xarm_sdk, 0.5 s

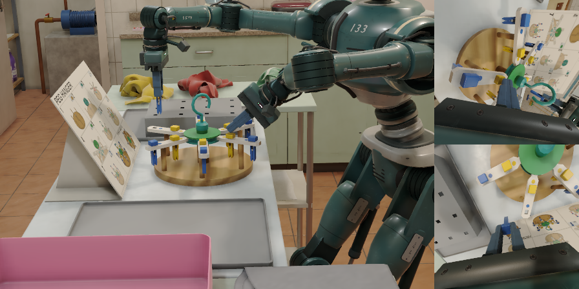R 539 -310 190, -1 -2 -100, 44 90 -2, 17. L 405 -85 130, 63 -43 -65, 53 -37 76, 0. Base. Camera 1038 1613 697, -31 -89 -32, -94 34 -3
right.set_servo_cartesian([539.4, -310.2, 190.3, -178.8, 0.2, 153.7])
right.set_gripper_position(129)
left.set_servo_cartesian([404.9, -85.4, 130.2, 130.4, -0.3, 55.5])
left.set_gripper_position(0)
base.move(0.0, 0.0, 0.0)

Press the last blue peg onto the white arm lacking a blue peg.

right.set_servo_cartesian([569.9, -255.0, 178.0, -179.3, 0.7, 135.7])
right.set_gripper_position(0)
left.set_gripper_position(1)
base.move(0.0, 0.2, 0.0)
